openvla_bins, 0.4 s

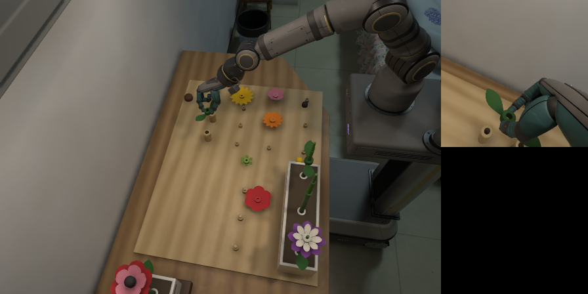R -40 -113 939, -5 77 63, -94 -26 24, 8, tips 13 24 104, 13 52 105, 6 38 54. Base. Camera 878, -7 -53 -85

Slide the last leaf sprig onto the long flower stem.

171 143 67 126 115 107 0 128 128 128 128 128 128 128 128 128 128 128 128
